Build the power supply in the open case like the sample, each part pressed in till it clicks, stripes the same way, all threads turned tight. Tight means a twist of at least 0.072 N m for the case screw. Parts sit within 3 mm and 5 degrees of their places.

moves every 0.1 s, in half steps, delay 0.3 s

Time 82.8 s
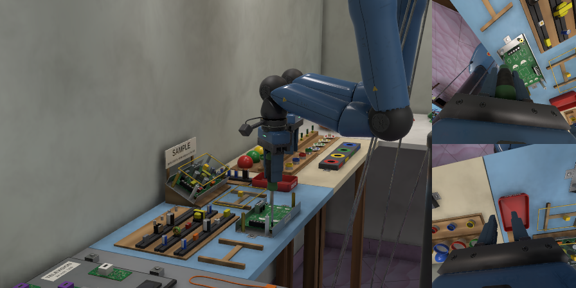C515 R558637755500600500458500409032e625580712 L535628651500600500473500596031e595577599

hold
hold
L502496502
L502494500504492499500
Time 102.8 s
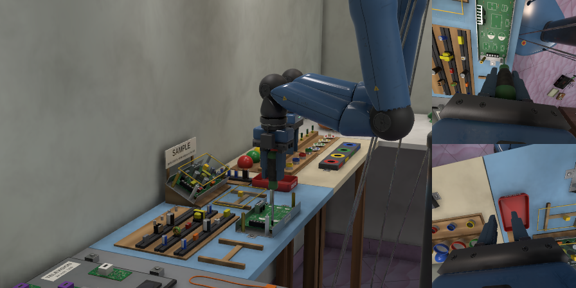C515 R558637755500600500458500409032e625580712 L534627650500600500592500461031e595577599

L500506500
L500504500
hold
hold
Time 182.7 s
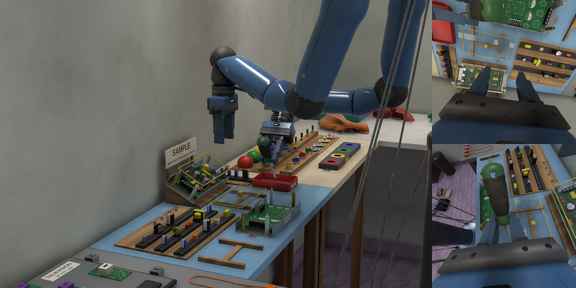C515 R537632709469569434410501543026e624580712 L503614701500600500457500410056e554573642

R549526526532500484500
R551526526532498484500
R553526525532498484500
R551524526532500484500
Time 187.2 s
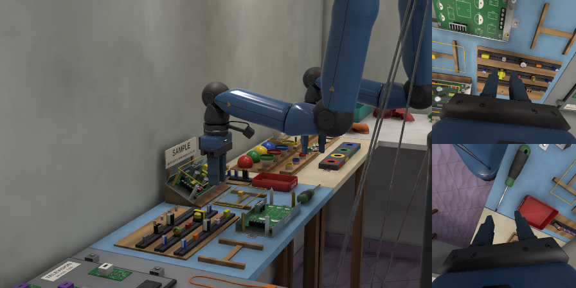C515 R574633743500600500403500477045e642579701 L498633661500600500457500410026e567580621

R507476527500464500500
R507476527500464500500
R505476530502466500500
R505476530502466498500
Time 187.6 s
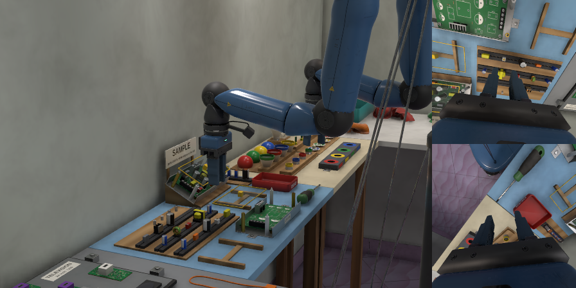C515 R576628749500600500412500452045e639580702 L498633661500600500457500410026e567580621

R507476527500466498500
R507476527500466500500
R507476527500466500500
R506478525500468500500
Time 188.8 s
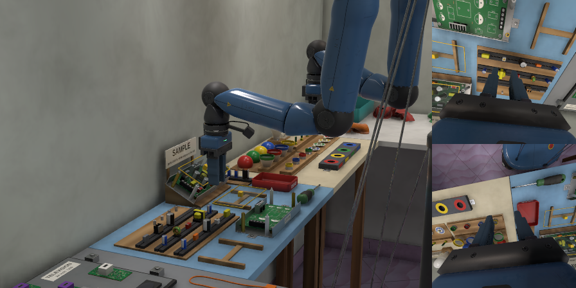C515 R579615764500600500458500409045e631580708 L498633661500600500457500410026e567580621

R500530500e500534500 L500530500e500534500
R500542500e500542500 L500542500e500542500
R498550500e502540498 L500550500e500540500
R500546500e502540498 L500546500e500540500
R502540500e500540500 L500540500e500540500
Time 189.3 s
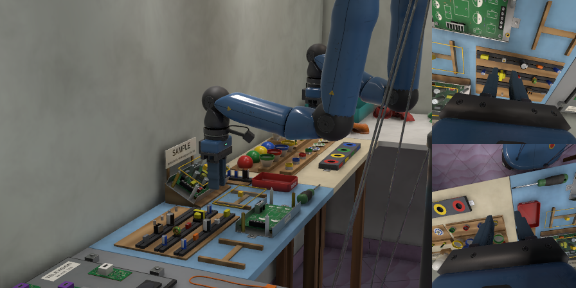C515 R579619764500600500458500409045e631584708 L498637661500600500457500410026e567583621

R500540500e500540500 L500540500e500540500
R500540500e500540500 L500540500e500540500
R500536500e500540500 L500536500e500540500
R500528500e498540502 L500528500e500540500
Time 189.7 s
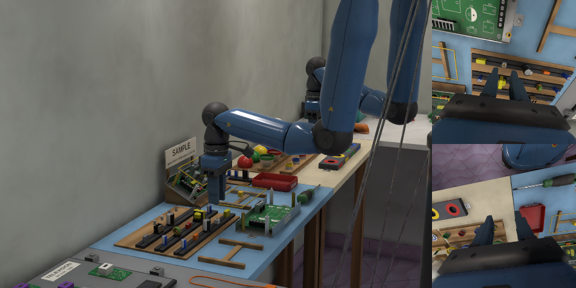C515 R579630764500600500458500409045e631593708 L498647661500600500457500410026e567592621

Re498526502 Le500526500
hold
R500500500
hold
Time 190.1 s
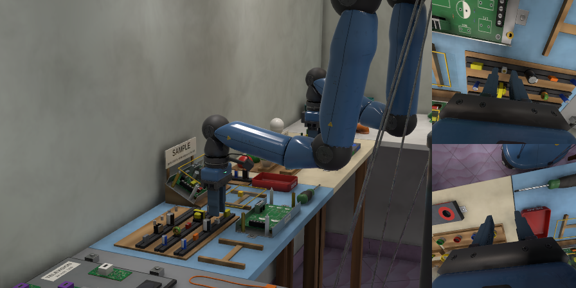C515 R579638764500600500458500409045e631602708 L498655661500600500457500410026e567601621

hold
L500512500
L502522500
L502524500
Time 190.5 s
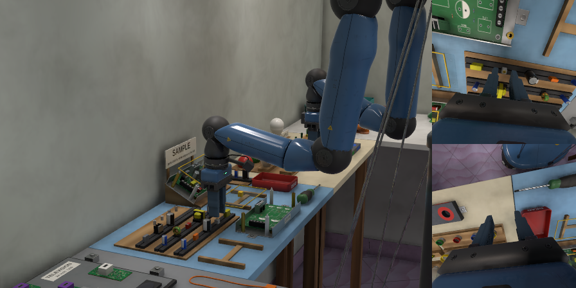C515 R579638764500600500458500409045e631603708 L498655661500600500457500410026e566602621

L502522500
L500514500
hold
hold
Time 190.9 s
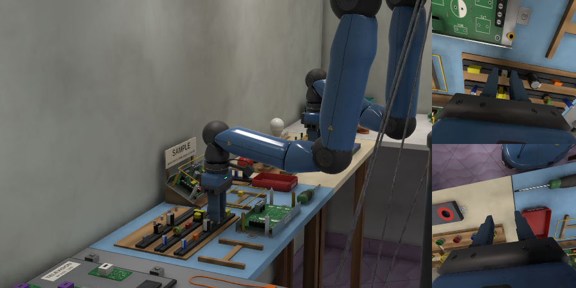C515 R579638764500600500458500409045e631603708 L498659661500600500457500410026e567602621

L500498500502500502474
hold
L502500498500500500500
hold
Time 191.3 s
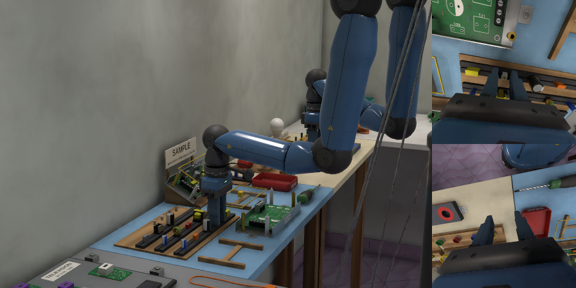C515 R579638764500600500458500409045e631603708 L498661661500600500457500410026e567602621

hold
hold
hold
hold
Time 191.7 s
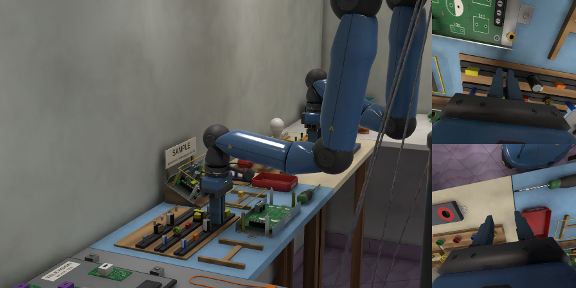C515 R579638764500600500458500409045e631603708 L498661661500600500457500410011e567602621

L500490500
L500476500
L502454502
L509438505
L531446515
L555464525
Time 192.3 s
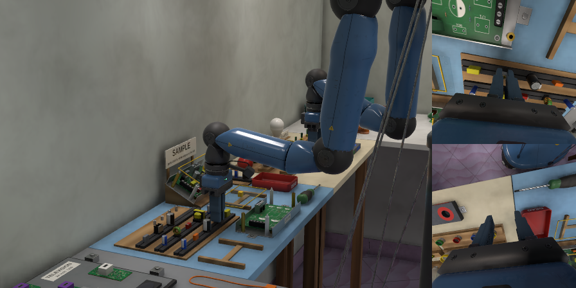C515 R579638764500600500458500409045e631603708 L498658661500600500457500410011e567602621

L573484534
L584496538
L588500540
L588500542
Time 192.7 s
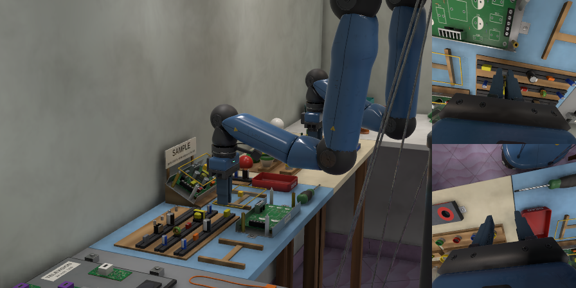C515 R579638764500600500458500409045e631603708 L505647664499600500457500410011e570603620

L588502542
L588502542502498500500
L584504538
L575512536
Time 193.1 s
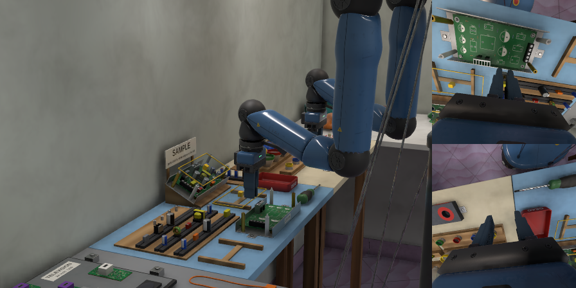C515 R579638764500600500458500409045e631603708 L524647673499600500457500410011e576603615

L553534527
L531552515
L513548506
L502532502
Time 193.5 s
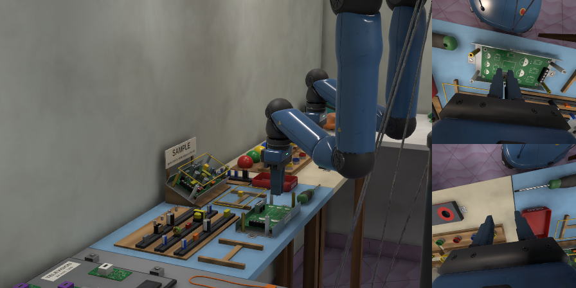C515 R579638764500600500458500409045e631603708 L542648682499600500458500409011e578603611

L500514500
hold
hold
hold
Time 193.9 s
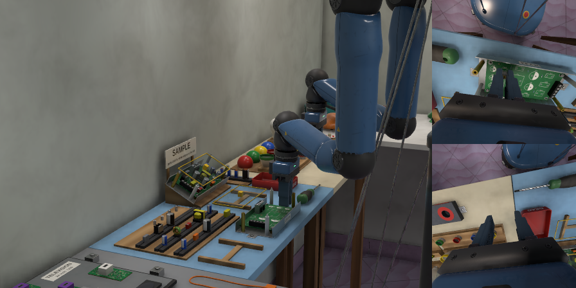C515 R579638764500600500458500409045e631603708 L546657684499600501458500409011e578603610

hold
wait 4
L498508502
L498514502
L498514500
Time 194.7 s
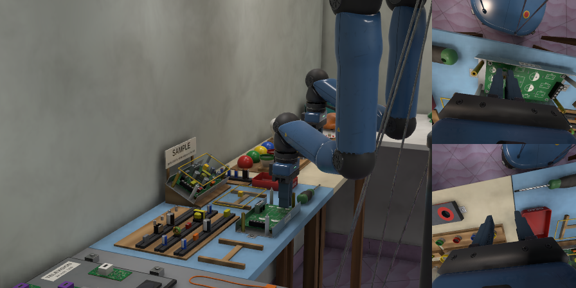C515 R579638764500600500458500409045e631603708 L546658684499600501458500409011e578603610

L500512500
L500510500500498500500
hold
hold
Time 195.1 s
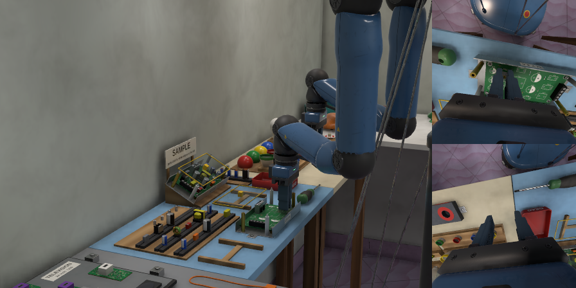C515 R579638764500600500458500409045e631603708 L546660684499600501458500409011e578603611

L500506498
L500502498
L500498498
L500494498
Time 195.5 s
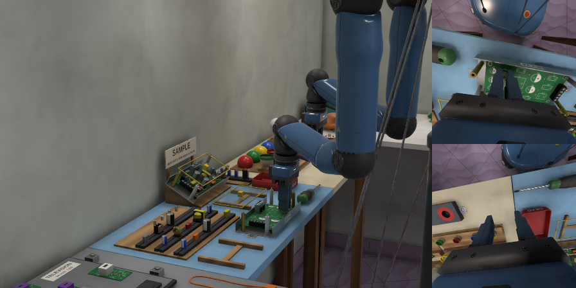C515 R579638764500600500458500409045e631603708 L546660684499600501458500409011e578603611

hold
hold
hold
L500504500
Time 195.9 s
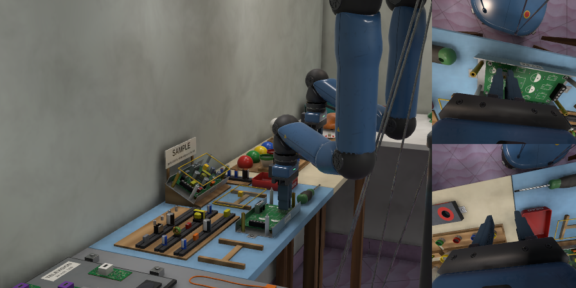C515 R579638764500600500458500409045e631603708 L546659684499600501458501409011e578603610

L500508500
L500510500
L500510500
L500506500
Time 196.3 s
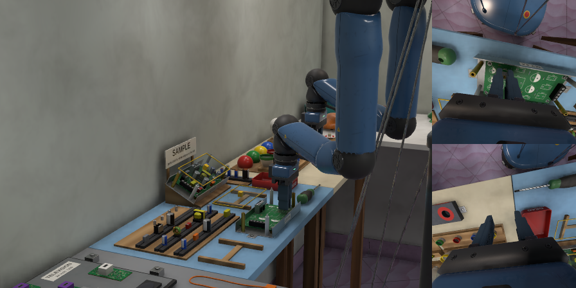C515 R579638764500600500458500409045e631603708 L546660684499600501458500409011e578603610

hold
hold
L500506500
L500510500
L500514500
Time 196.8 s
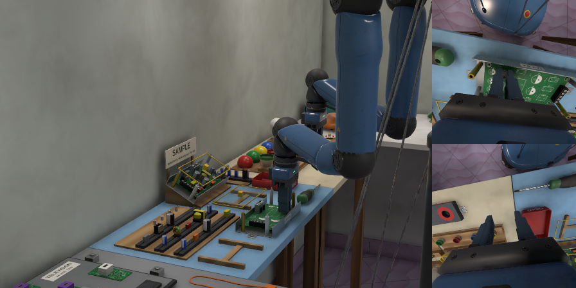C515 R579638764500600500458500409045e631603708 L546661684499600501458500409011e578603610

L500516500
hold
hold
L500512500
L500508500
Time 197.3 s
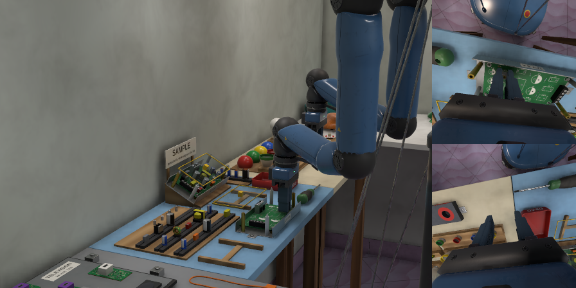C515 R579638764500600500458500409045e631603708 L546661684499600501458500409011e578603611

L500504500
L500500500
L500498500
hold
hold
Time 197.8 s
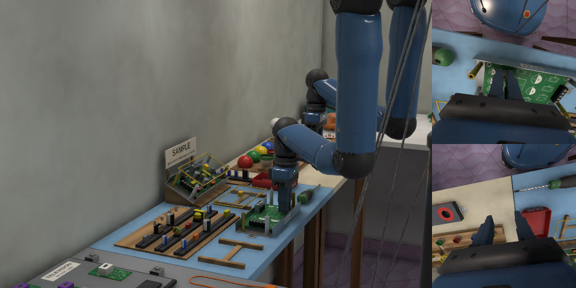C515 R579638764500600500458500409045e631603708 L546661684499600501458500409011e578603611

L500494500
L500492500
L500494500
L500496500
L500498500
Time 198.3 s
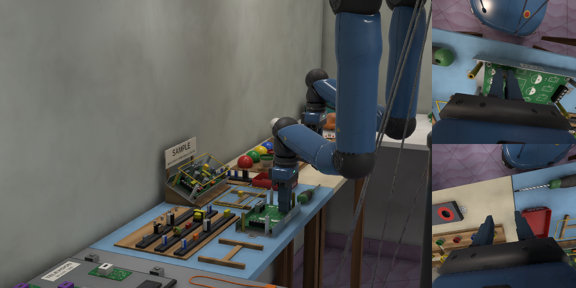C515 R579638764500600500458500409045e631603708 L546661684499600501458500409011e578603610

L500500500
hold
hold
hold
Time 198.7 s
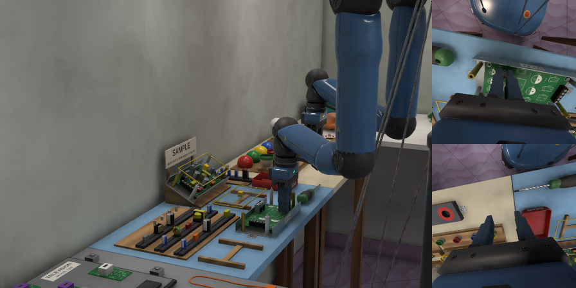C515 R579638764500600500458500409045e631603708 L546661684499600501458500409011e578603610

L500500500500500500510
L500500500500500500504
hold
L500500500
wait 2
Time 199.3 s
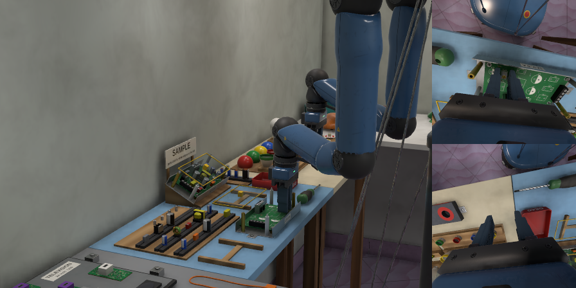C515 R579638764500600500458500409045e631603708 L546661684499600501458500409021e578603611

L500498500
L500492500
L500486500
L498484500
L498486500
L500492500
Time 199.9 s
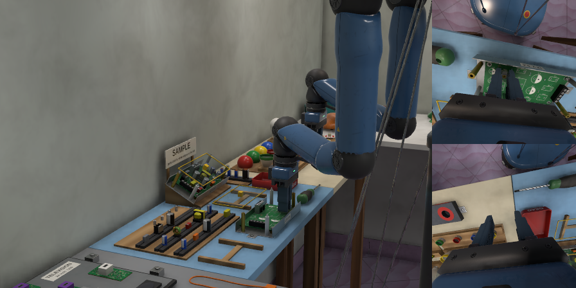C515 R579638764500600500458500409045e631603708 L546660684500600501458500409015e578603611

hold
hold
L500500500500500500492
hold
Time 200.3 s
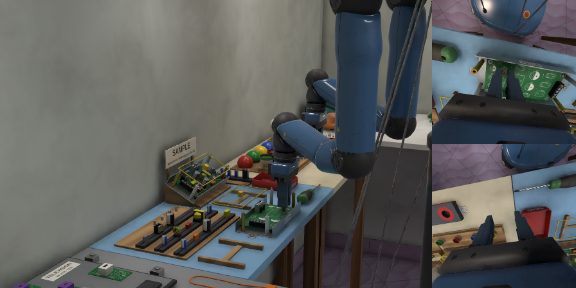C515 R579638764500600500458500409045e631603708 L546658684499600501458500409015e578603611

hold
hold
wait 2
L500502500
L500506500
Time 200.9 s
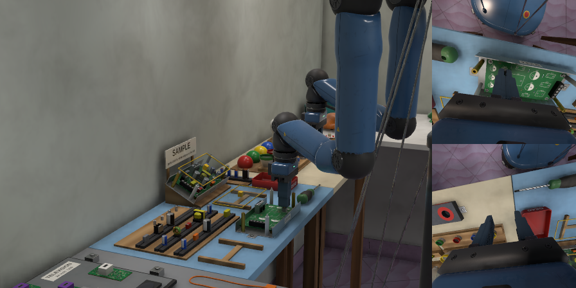C515 R579638764500600500458500409045e631603708 L546658684500600501458500409004e578603611

L500512500
L500514500
L500516500
L500518500
L500520500
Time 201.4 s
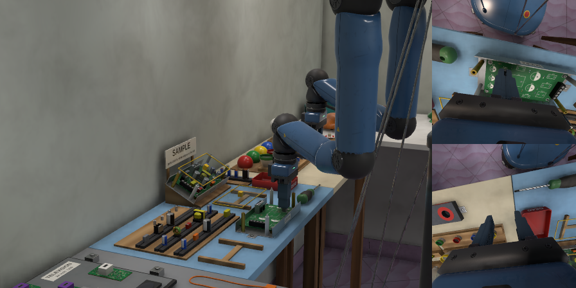C515 R579638764500600500458500409045e631603708 L546659684499600501458500409004e578603611

hold
hold
L502510498
L502496498
L500476500
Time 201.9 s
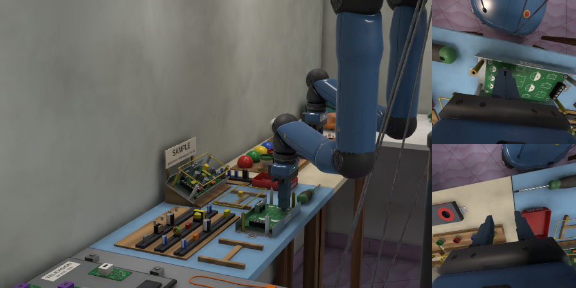C515 R579638764500600500458500409045e631603708 L546659684499600501458500409004e578603611

L498456498
L492454491
L483466485500500500528
L469482475
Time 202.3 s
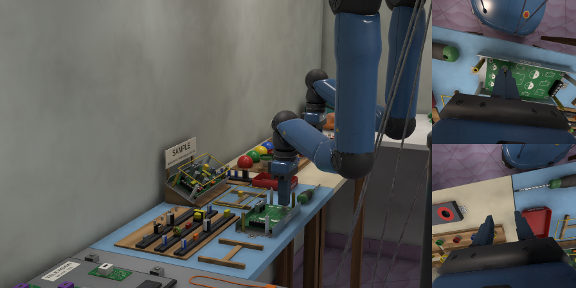C515 R579638765500600500458500409045e631603708 L545655685500600501458500409004e578603611

L453494463
L439498452
L427498442498502500500
L422498438
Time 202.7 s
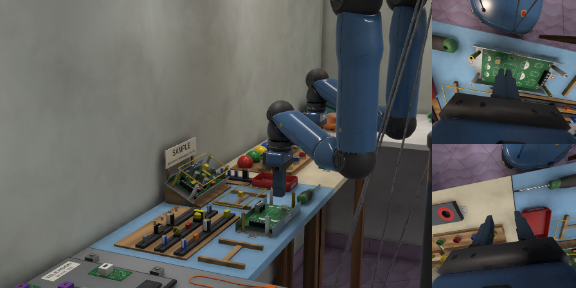C515 R579638764500600500458500409045e631603708 L540649680500600501458501409004e578603611

L422498438
L422498438
L420498437
L420500437
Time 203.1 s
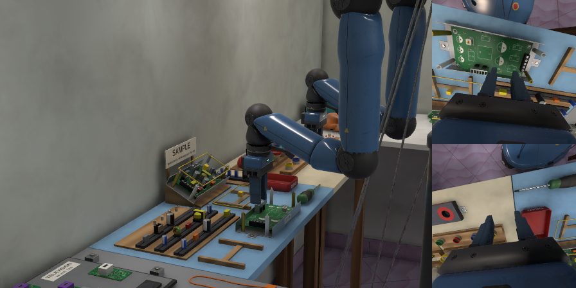C515 R579638764500600500458500409045e631603708 L524649667500600500457500409032e580603611

L420500439
L420498437
L420498437500502500500
L425498442
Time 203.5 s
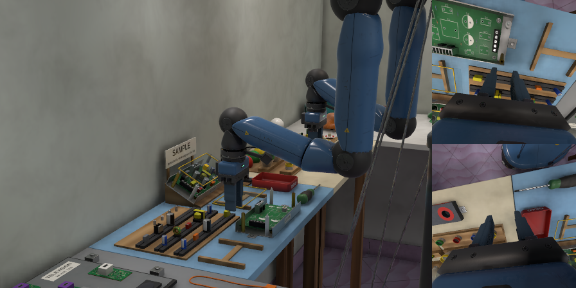C515 R579638764500600500458500409045e631603708 L507648653500600501457501409032e577603615

L432500447
L446516459
L460530470
L479532485
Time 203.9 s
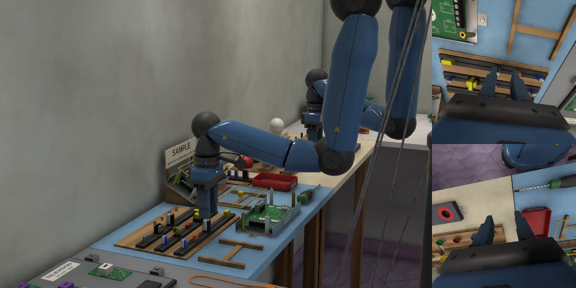C515 R579638764500600500458500409045e631603708 L490648639501600501457501410032e567602618

L495526495
L502516500
hold
hold
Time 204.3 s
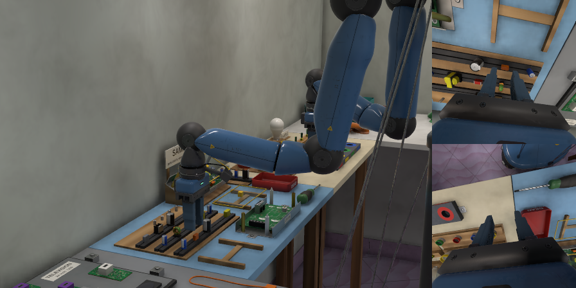C515 R579638764500600500458500409045e631603708 L483654634501600501457501410032e561602618

hold
hold
L498510498
L498520498
L500522498
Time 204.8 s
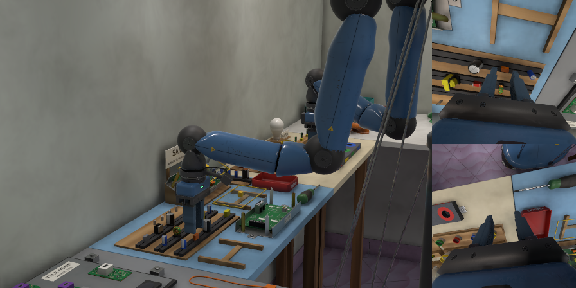C515 R579638764500600500458500409045e631603708 L483656634500600500457501410032e562602618

L500520498
L500512500
L500504500
hold
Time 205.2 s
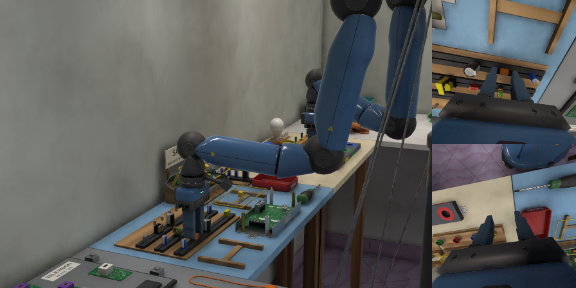C515 R579638764500600500458500409045e631603708 L483660634500600500457501410032e561602618

L502500500498500500468
hold
hold
hold
hold
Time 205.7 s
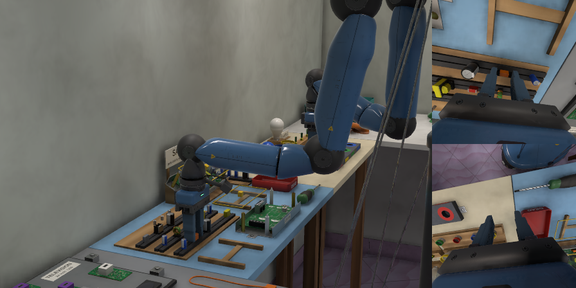C515 R579638764500600500458500409045e631603708 L483661633500600500457500410032e562602618

hold
hold
hold
L500486500
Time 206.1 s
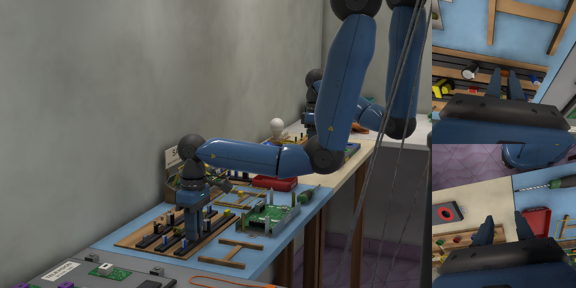C515 R579638764500600500458500409045e631603708 L483661634500600500457500410017e562602618

L500470500
L505448503
L514434510
L537448526
L562472542
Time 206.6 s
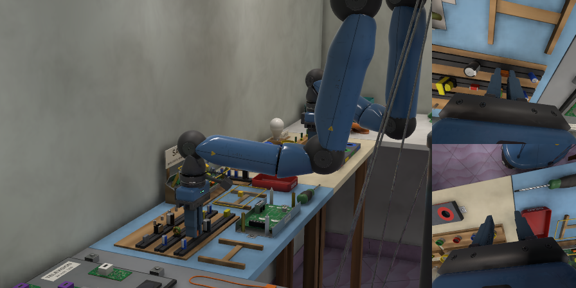C515 R579638764500600500458500409045e631603708 L483658634500600500457500410017e562602618

L580488553
L587496558
L588502560
L588502560502498500500
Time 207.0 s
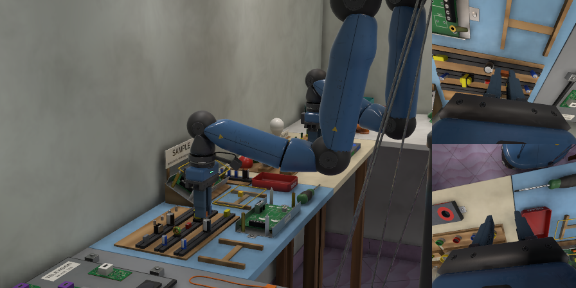C515 R579638764500600500458500409045e631603708 L491647639500600499457499410017e567602618

L588502560
L589502560
L589502560
L588500560
